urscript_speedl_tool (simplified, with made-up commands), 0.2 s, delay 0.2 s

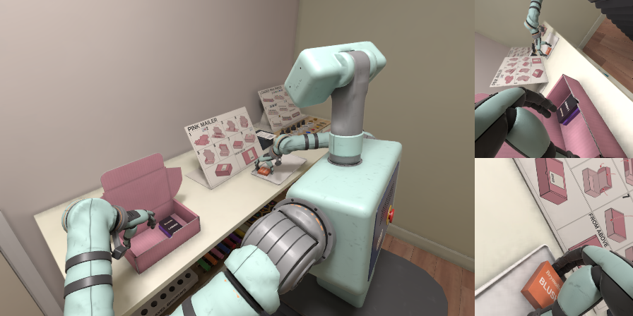R 135 615 1010, 9 98 16, -86 0 50, 63, tips 13 1 104, 17 77 105, 3 77 105. L -265 488 466, -18 96 21, -51 9 -86, 66, tips 12 0 104, 18 -78 106, 4 -79 105. Base. Camera 632, 0 47 88, 100 0 0

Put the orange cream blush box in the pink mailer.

right: speedl(in_tool([0.000, -0.001, 0.002, 0.00, 0.00, 0.00]), a=5)
right: rq_move(93)
right: set_thumb([0.000, 0.022, 0.000])
right: set_index([0.000, -0.023, 0.000])
right: set_middle([0.000, -0.019, 0.000])
left: speedl(in_tool([0.000, 0.000, 0.000, 0.00, 0.00, 0.00]), a=5)
left: rq_move(47)
left: set_thumb([0.000, 0.000, 0.000])
left: set_index([0.000, 0.000, 0.000])
left: set_middle([0.000, 0.000, 0.000])
set_base([0.000, 0.000, 0.00])
